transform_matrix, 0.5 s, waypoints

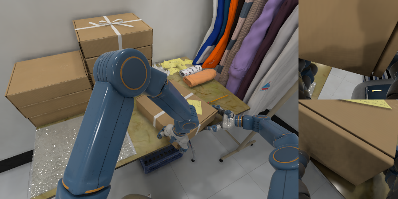R 650 -121 38, 17 90 -41, 97 -8 22, 103, tips 0 -65 116, 15 59 117, -15 63 117. L 423 49 58, 5 16 -99, -30 -94 -17, 91, tips 0 59 116, 15 -53 118, -15 -58 118. Camera 57 28 694, 66 24 -71, 35 -94 0
right matrix: -0.160 0.973 0.167 0.650 0.435 -0.082 0.897 -0.121 0.886 0.216 -0.410 0.038; gripper: 0.103; thumb: 0.000 -0.065 0.116; index: 0.015 0.059 0.117; middle: -0.015 0.063 0.117
left matrix: 0.953 -0.300 0.049 0.423 -0.304 -0.939 0.164 0.049 -0.003 -0.171 -0.985 0.058; gripper: 0.091; thumb: 0.000 0.059 0.116; index: 0.015 -0.053 0.118; middle: -0.015 -0.058 0.118

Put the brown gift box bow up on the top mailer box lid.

right matrix: -0.174 0.975 0.137 0.630 0.431 -0.050 0.901 -0.104 0.886 0.216 -0.411 0.038; gripper: 0.093; index: 0.019 0.053 0.118
left matrix: 0.953 -0.299 0.053 0.449 -0.304 -0.939 0.163 0.037 0.000 -0.172 -0.985 0.058; gripper: 0.090; index: 0.021 -0.051 0.117; middle: -0.015 -0.057 0.118
